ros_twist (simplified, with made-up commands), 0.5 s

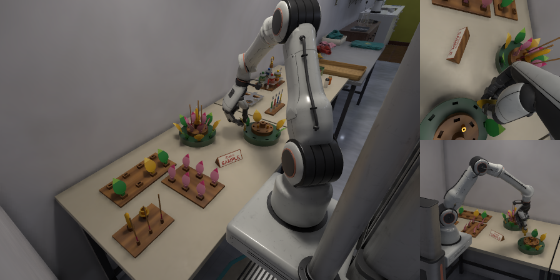R 497 -371 103, -21 -41 -89, 57 69 -45, 0, tips 21 55 176, 34 76 177, 8 74 177, -15 61 79, -31 60 72. Base. Camera -41 508 698, 53 -62 -57, -76 -65 -1

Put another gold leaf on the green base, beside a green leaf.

twist: {linear: {x: -0.015, y: -0.011, z: -0.004}, angular: {x: 0.01, y: 0.10, z: 0.07}}
gripper: {position: 0.000}
thumb: {thumb_x: 0.000, thumb_y: 0.000, thumb_z: 0.000}
index: {index_x: 0.000, index_y: 0.000, index_z: 0.000}
middle: {middle_x: 0.000, middle_y: 0.000, middle_z: 0.000}
ring: {ring_x: 0.000, ring_y: 0.000, ring_z: 0.000}
little: {little_x: 0.000, little_y: 0.000, little_z: 0.000}
cmd_vel: {linear: {x: 0.000, y: 0.000}, angular: {z: 0.000}}
